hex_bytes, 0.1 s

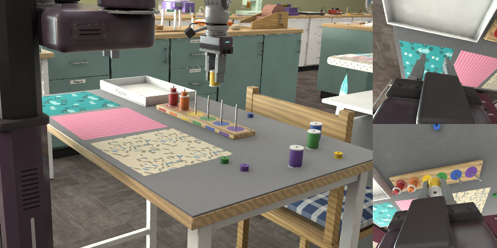R 91 247 1369, 1 100 0, 59 -1 -81, 31. L -251 219 1610, 0 100 0, 59 0 -80, 46. Base. Camera 378, 1 28 96, 100 -3 0

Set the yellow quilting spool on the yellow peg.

778783818800800800B3980080080080080080081F800800800
